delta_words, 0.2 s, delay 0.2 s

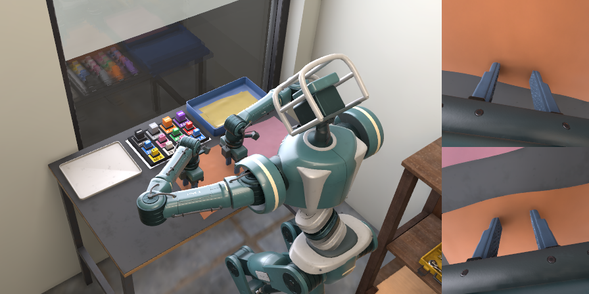R 91 1475 1399, 1 100 0, 57 -1 -82, 43. L -67 1475 1289, 0 100 0, 57 0 -82, 45. Base. Camera 1493, 2 70 71, 100 -3 0

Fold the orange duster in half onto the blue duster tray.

R down 6 L down 6 B500500500
